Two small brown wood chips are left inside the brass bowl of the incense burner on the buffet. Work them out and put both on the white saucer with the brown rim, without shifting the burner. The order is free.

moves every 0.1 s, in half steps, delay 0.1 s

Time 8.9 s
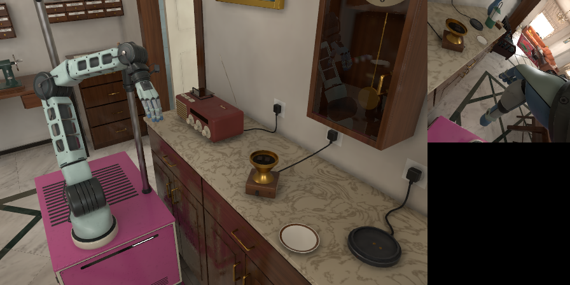C528 R444614515500600500552500415080t513490603i518589604m503590605r489590602l476588586e334602565

hold
Rm500499500
Ri498500500m500484499r500491501l500498501
Ri496500500m500463488r500464495l502480506
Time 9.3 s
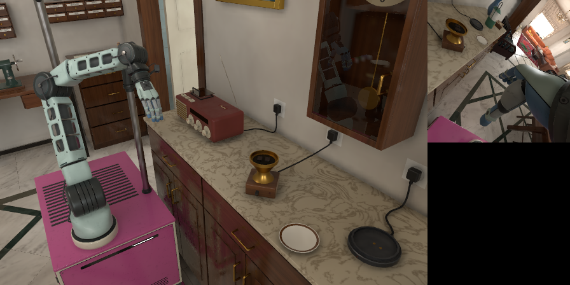C528 R444614515500600500552500415080t513490603i518589604m503589605r489590602l476588586e334602565

Ri496500500m501453468r502447473l505455497
Ri497500500m502465463r502458456l506449473
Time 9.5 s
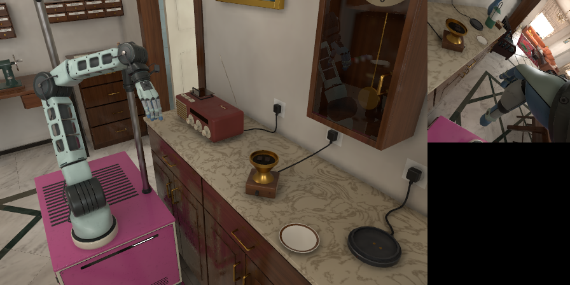C528 R444614515500600500552500415072t513490603i515589604m503561599r489564601l477575591e334602565

Rm501485474r502481463l503469461
Rr501497482l502491469
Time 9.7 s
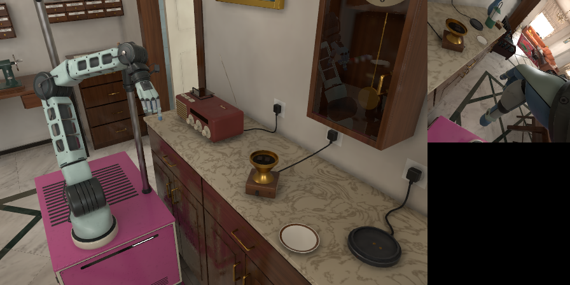C528 R444614515500600500552500415061t513490603i513589604m505538572r491534568l482535573e334602565

Rm500499495r500500496l500500489
Rt500501500m500500496r500500496l501500495
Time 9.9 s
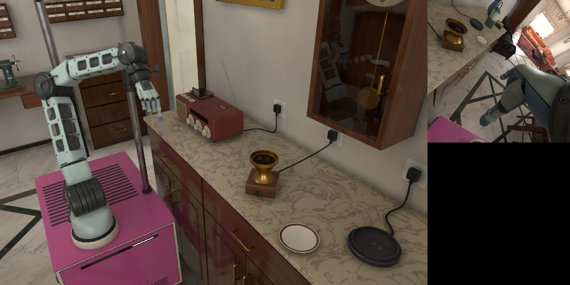C528 R444614515500600500552500415060t513489603i513589604m505537566r492533559l482533553e334602565

R510502500500492500500t500509501i500492501
R530506495500478500500t500514501i500489501l500500498
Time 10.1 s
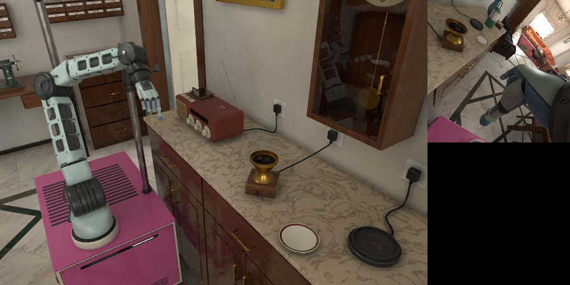C528 R444614515500600500553500415059t513491603i513588604m505537563r492534557l482533551e334602565

R549512490500466500500t500515501i500486501
R567516486500454500500t500513500i500487500
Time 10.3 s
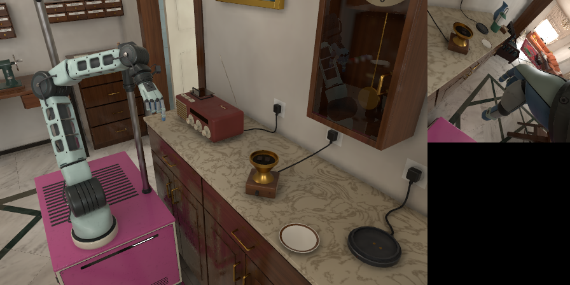C528 R448615514500600500561500421045t513500604i513579605m505537563r492533556l482533550e334601561

R578520484500446500500t500512500i500487500
R588522481501442498500t500513499i500488499m500500499r500500499l500500499
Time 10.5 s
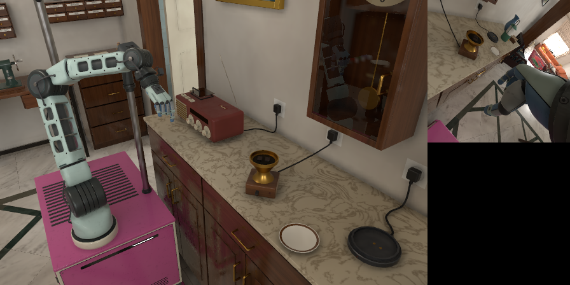C528 R456617512499600499575500434033t513508605i513571605m505537563r492533556l482533550e336596553

R592524480501438498500t500503500i500497500r500501500l501500500
R592524480500438498500t501509499i501490499r500500499
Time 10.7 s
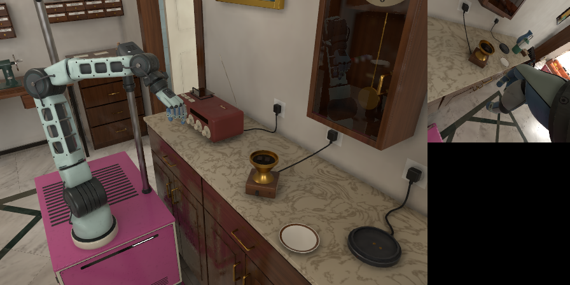C528 R466620510499600500588500453022t513515604i513563605m505537562r492533555l482533550e340591542

R594526480500438498500t500498500i500501500m500500501r500500501
R594526480500438500500
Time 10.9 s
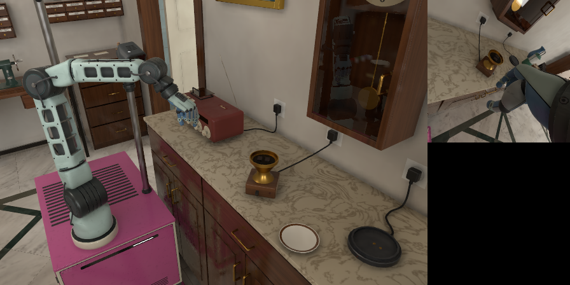C528 R477622508500600499597500475018t513518604i513560605m505537562r492534555l483533550e347587531

R592526480502440500500
R592528480501438498500
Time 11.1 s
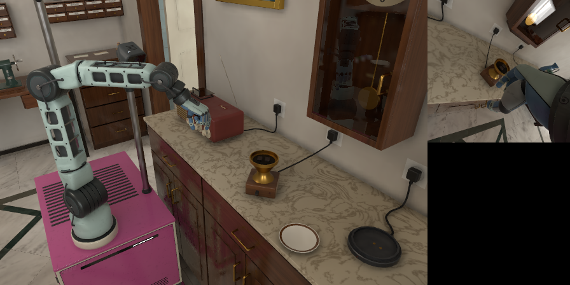C528 R487626506499600499600501498022t513515604i513563605m505537563r492533556l483533550e356585521

R594528480501438498500
R593528478500438500500
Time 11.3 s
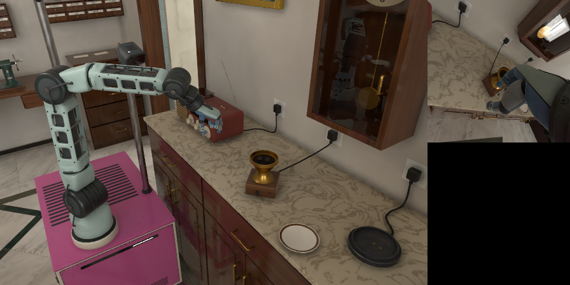C528 R497629503500600500598500522023t513514604i513564605m505537563r492533556l483533550e367584512

R591530478500438500500
R588532481501438498500
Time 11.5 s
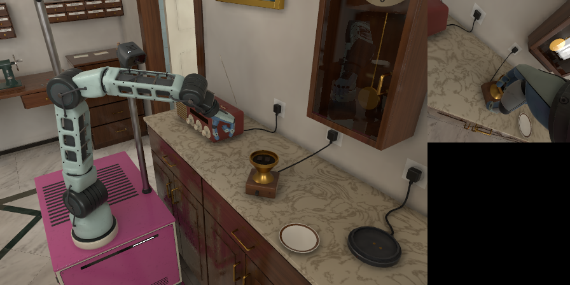C528 R508632501499600499590501544023t513514604i513564605m505537563r492533556l483533550e380585504

R586532482501438498500
R582532483500438500500
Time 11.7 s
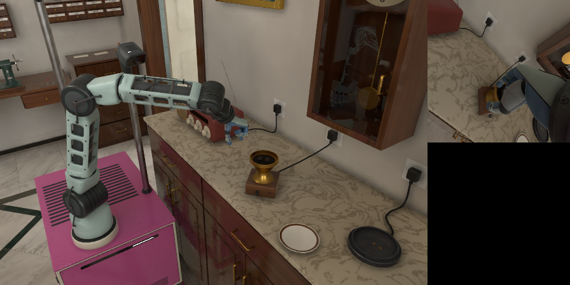C528 R518636499500600500577500564023t513514604i513564605m505537563r492533556l483533550e394588497

R574532483500440500500
R561526488501444498500
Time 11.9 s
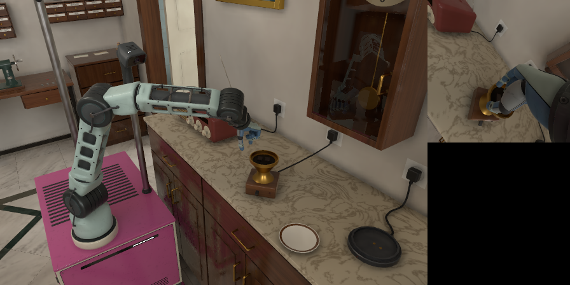C528 R527640497499600499559501581023t513514604i513564605m505537563r492533556l483533550e408594489

R545520491501452498500
R531518493500462500500
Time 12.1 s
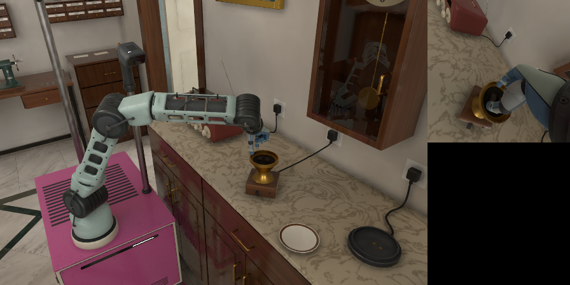C528 R534643495500600500541500591023t513514604i513564605m505537563r492533556l483533550e420601483

R518508498500474500500
R510504498500486500500
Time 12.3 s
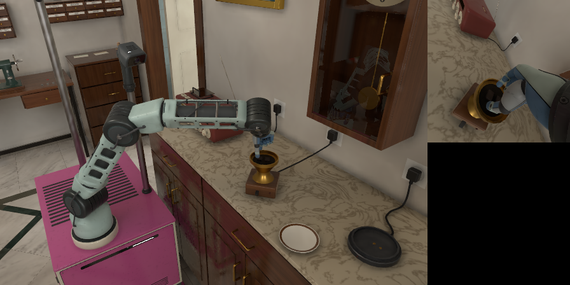C528 R537644495500600500529500596023t513514604i513564605m505537563r492533556l483533550e428606479

R502500500500494500500
hold
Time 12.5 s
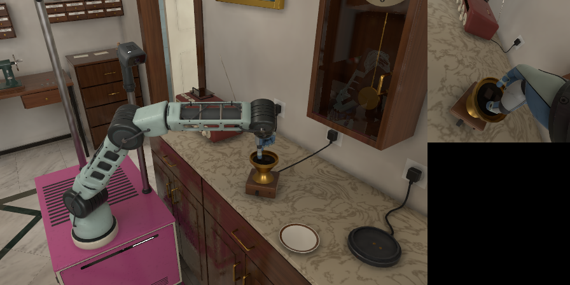C528 R538645494500600500525500597023t513514604i513564605m505537563r492533556l483533550e431609478

hold
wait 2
R497496503
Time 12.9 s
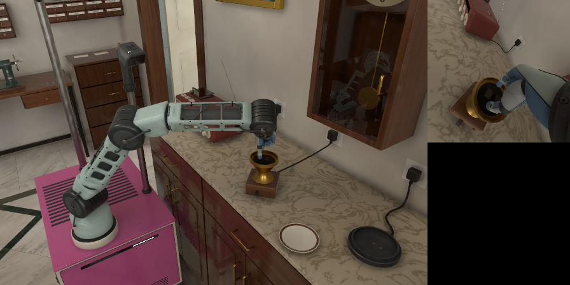C528 R538645494500600500525500597023t513514604i513564605m505537563r492533556l483533550e431609478

R497494503
hold
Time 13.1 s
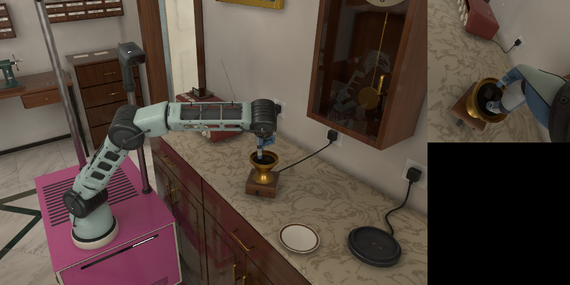C528 R538645494500600500525500597023t513514604i513564605m505537563r492533556l483533550e431609478

hold
R497498503
R496504507
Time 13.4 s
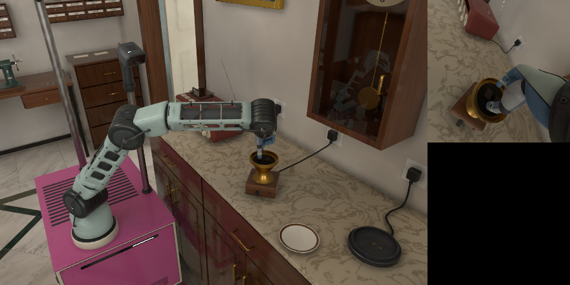C528 R538645495500600500525500597023t513514604i513564605m505537563r492533556l483533550e431609478

R495510514
R496516511
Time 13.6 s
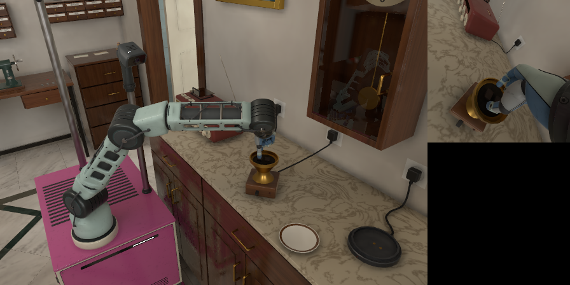C528 R537645495500600500525500597023t513514604i513564605m505537563r492533556l483533550e431609479

R497518505
R499516502
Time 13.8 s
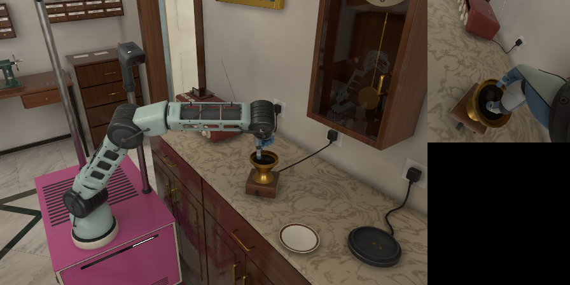C528 R537647496500600500525500597023t513514604i513564605m505537563r492533556l483533550e430608479

R499510502
hold
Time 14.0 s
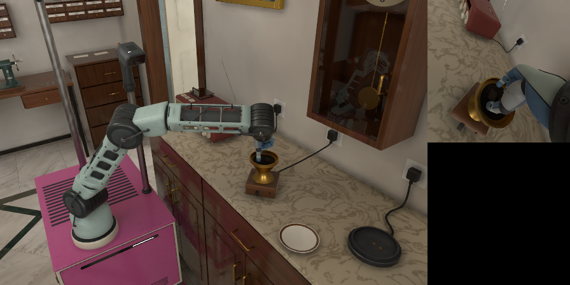C528 R537649496500600500525500597023t513514604i513564605m505537563r492533556l483533550e430608479

hold
hold
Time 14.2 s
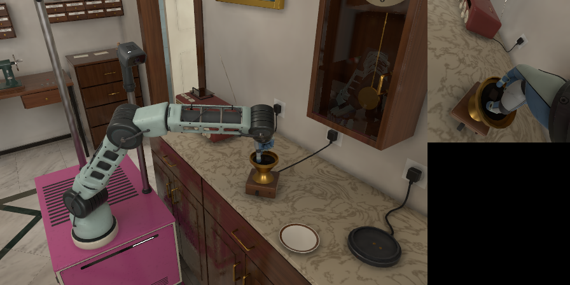C528 R537650496500600500525500597023t513514604i513564605m505537563r492533556l483533550e430608478

R498500500
R498502500
R498506500
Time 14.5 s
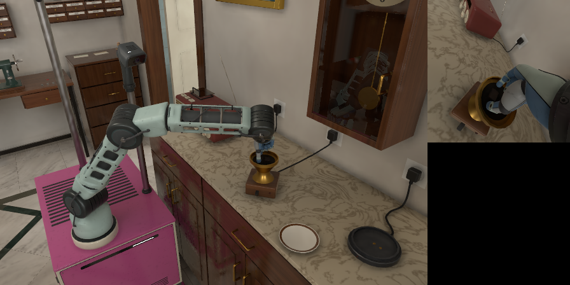C528 R537650496500600500525500597023t513514604i513564605m505537563r492533556l483533550e430608478

R497506503
R497506503
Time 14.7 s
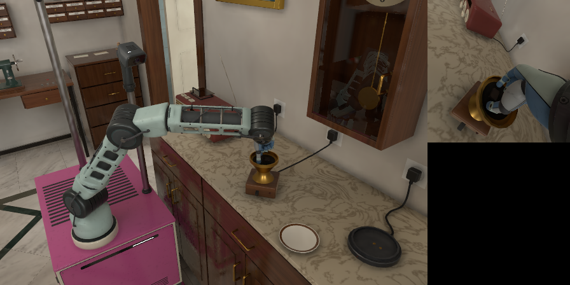C528 R537651496500600500525500597023t513514604i513564605m505537563r492533556l483533550e430608478

R498498500
hold
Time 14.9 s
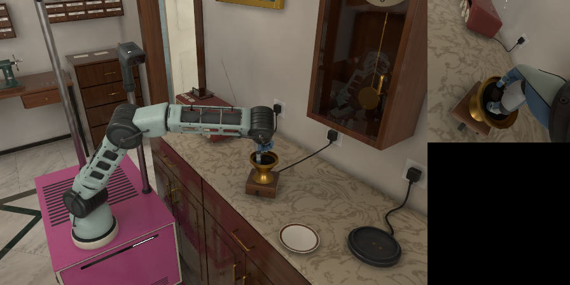C528 R537651496500600500525500597024t512514604i513564605m505537563r492533556l483533550e430608478

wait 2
R499498502t500500501
hold
Rt500504500i499497500
Rt500512500i499489501
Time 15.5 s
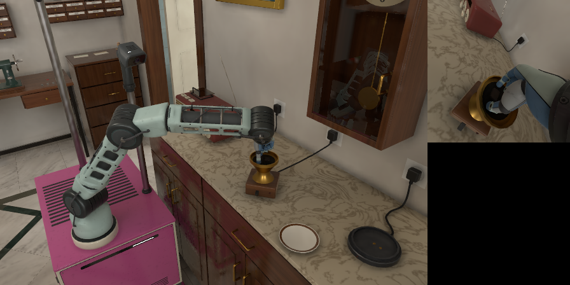C528 R537651496500600500525500597024t512514605i513564605m505537563r492533556l483533550e430608478

Rt500509500i500491501
Rt501507499i501495499m500500499r500500499
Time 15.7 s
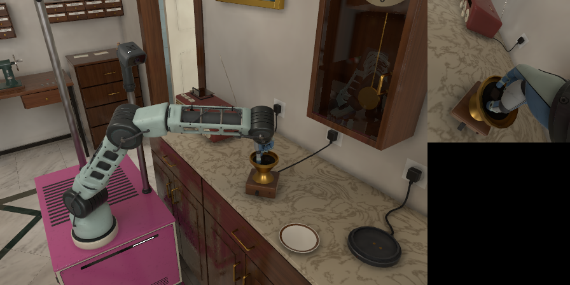C528 R537651496500600500525500597019t512517605i512561605m505537563r492533556l483533550e430608478

Rt501513497i502490497m500500497r500500497l500500498
Rt501515496i501488496
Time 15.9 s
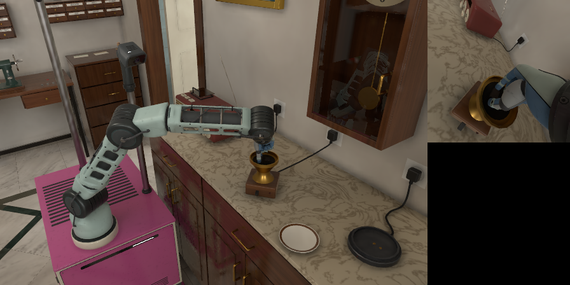C528 R537651496500600500525500597012t512521605i513556606m505537563r492533556l483533550e430608478

Ri501488497m500500497
Rm500500497r500500498l501500498
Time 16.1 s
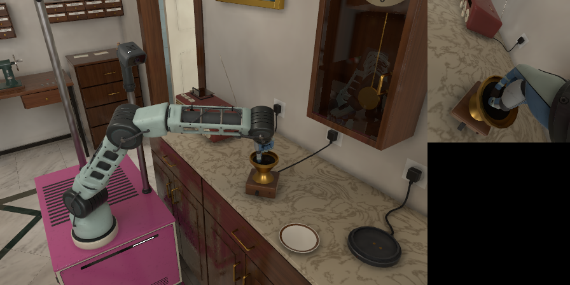C528 R537651496500600500525500597010t513523604i513555605m505537560r492533554l482533548e430608478

Rr500500498
Rm500500497r500500498l501500498
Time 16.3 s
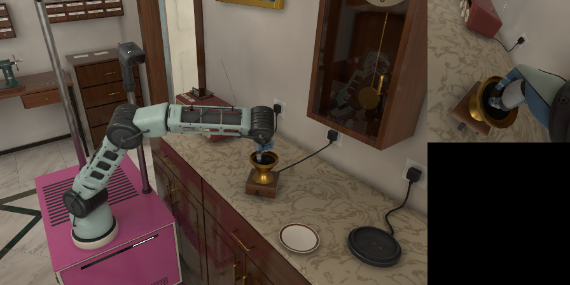C528 R537651496500600500525500597010t513523604i513555605m505537559r492533553l482533548e430608478

Rr500500498l500500498
R499496502
R499484502m500500498r500500498l500500498
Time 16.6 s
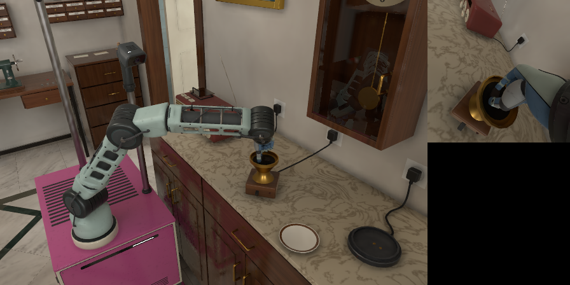C528 R537651496500600500525500597010t513523604i513555605m505537556r492533551l483533546e430608478

R498472499500502500500
R502462483500510500500
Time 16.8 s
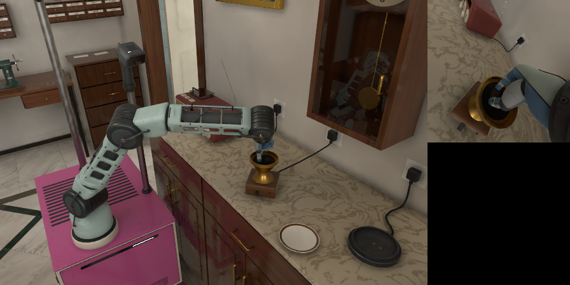C528 R537650496500600500525500597010t512524604i513555605m505537555r492533550l482533545e430608478

R510458463500518500500m500501498r500501499l500501499
R520470436500522500500
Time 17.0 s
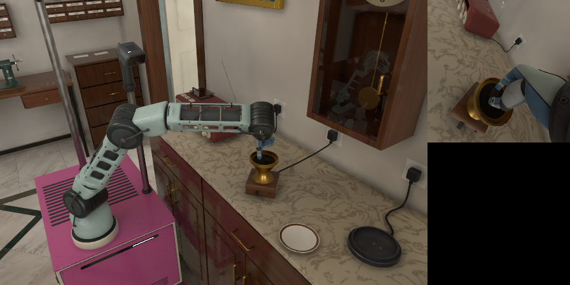C528 R538646495500600500528500596010t512524604i513555605m505537554r492533549l483533544e430608478

R528488411500524500500
R532502400500524500500
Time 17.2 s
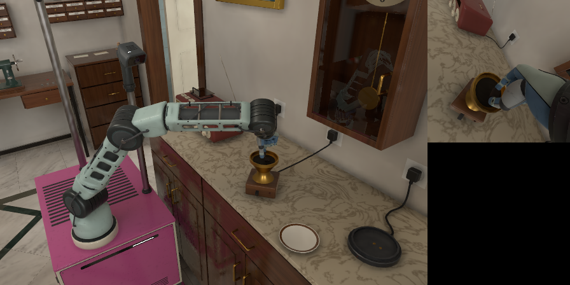C528 R540643488500600500536500593010t512524604i513555605m505538553r492534549l482533543e431610477

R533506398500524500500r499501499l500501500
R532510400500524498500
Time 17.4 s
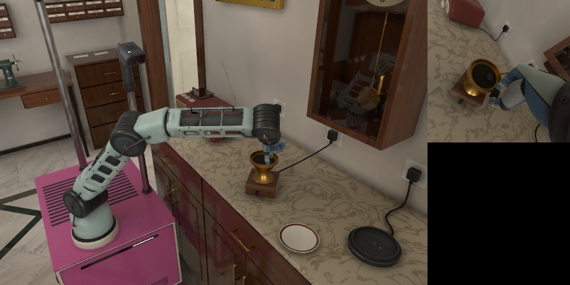C528 R544643477500600500544500590010t512524604i513555605m505538553r492534549l482534543e435614473

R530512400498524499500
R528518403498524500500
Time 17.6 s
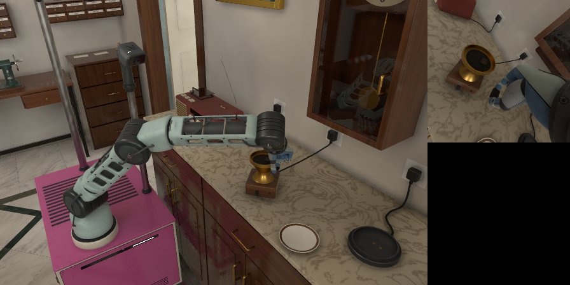C528 R548645465500600500553500585008t513525604i513554605m505538553r491535548l482534543e438619469

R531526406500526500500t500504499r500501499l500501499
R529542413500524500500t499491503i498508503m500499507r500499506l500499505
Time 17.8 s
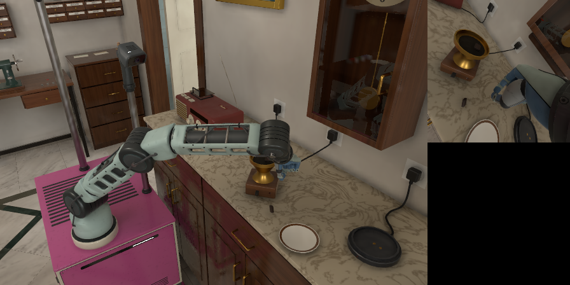C528 R551647455500600500560500580000t513534602i514545603m505538553r491535548l482535543e442625465

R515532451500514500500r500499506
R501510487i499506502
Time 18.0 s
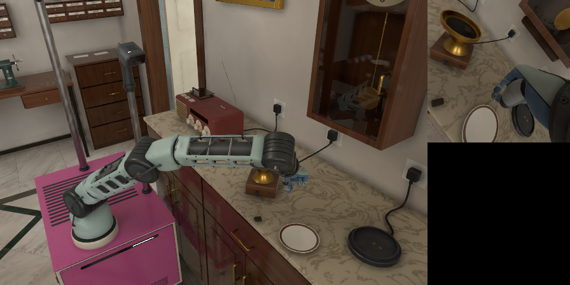C528 R554651444500600500567500574000t513533602i514547603m505537554r491535549l482535544e446631461

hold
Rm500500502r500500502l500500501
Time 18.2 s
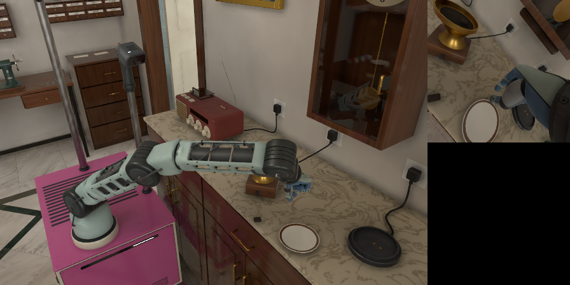C528 R555653443500600500569500572005t512527604i513553605m505536559r491534553l482534548e446632461

Rt500499500i500501500
R491498504500506500500t500491500i500509500m500500502
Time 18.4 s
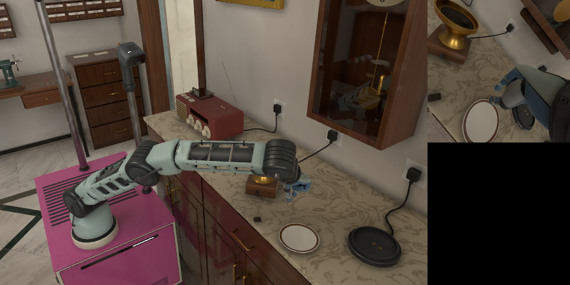C528 R555653443500600500569500572006t512526604i513553605m505536560r491534554l482534549e446632461

R480500509500512500500t500489500i500510500m500500502l501500501
R464500515500520500500
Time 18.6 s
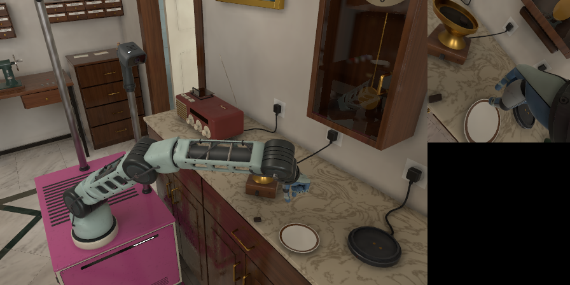C528 R554653443500600500571500570013t512521605i513558605m505536561r491534555l482534549e444630461

R453504517500526500500
R443510522500530498500l500499501
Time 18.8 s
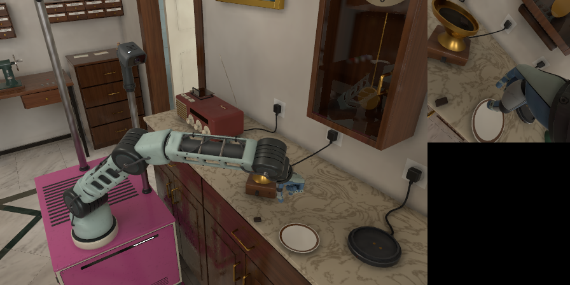C528 R549654445499600501577500564021t512516604i513563605m505536562r491534555l482533550e437622462

R440518524500532500500
R440526524498534500500
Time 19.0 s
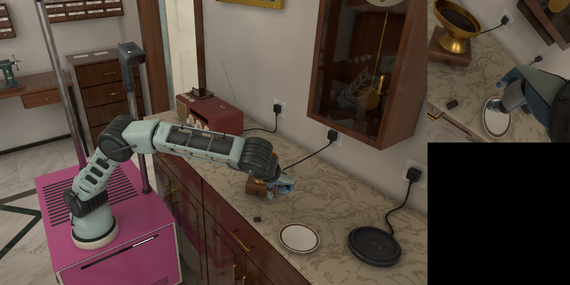C528 R543656447500600501584500554022t512515604i513563605m505536562r491534555l482533550e428612466

R443534522498534500500
R451542518500534500500
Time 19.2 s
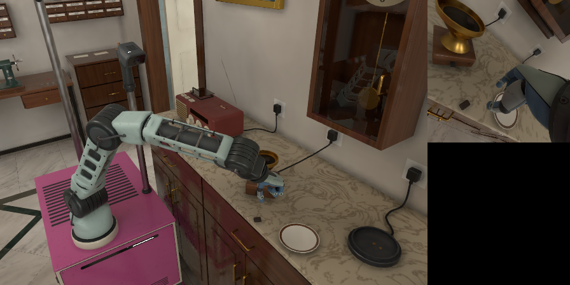C528 R537659449500600500590500543022t512515604i513563605m505536562r491534555l482533550e420604471

R462548513500534500500
R474548510500532500500
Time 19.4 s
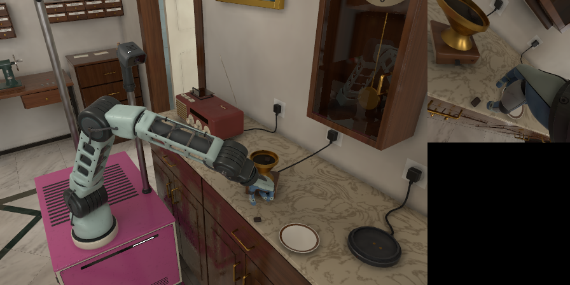C528 R532665451500600501595500531022t512515604i513563605m505536562r491534555l482533550e413600475

R483542508500530500500
R491534506498526500500
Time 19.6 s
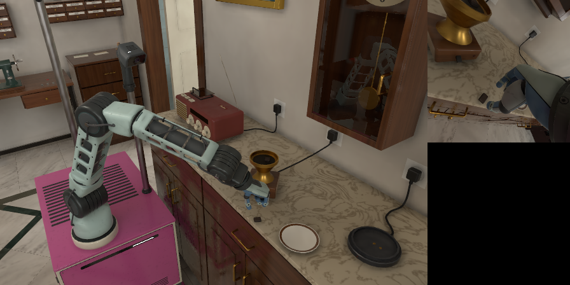C528 R530670452500600501598500519022t512515604i513563605m505536562r491534555l482533550e410597478

R497522503498520500500
R499512502500514500500
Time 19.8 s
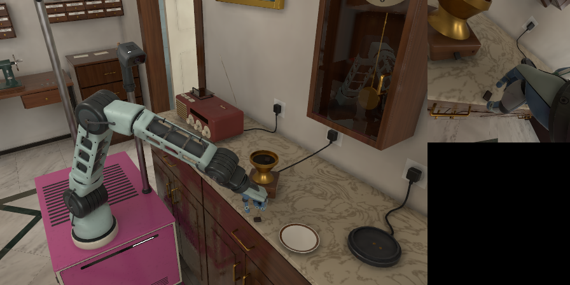C528 R529674452500600500600500510022t512515604i513563605m505536562r491534555l482533550e410596481

R499506502500508500500
R499502502
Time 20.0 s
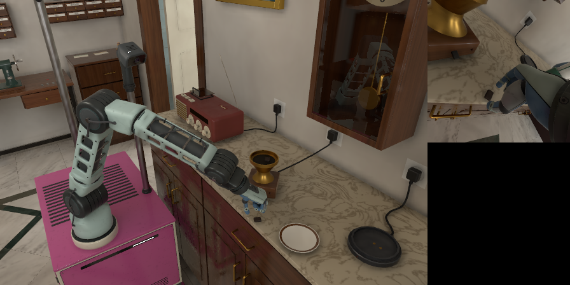C528 R529675452500600500600500505022t512515604i513563605m505536562r491534555l482533550e410596482

hold
hold
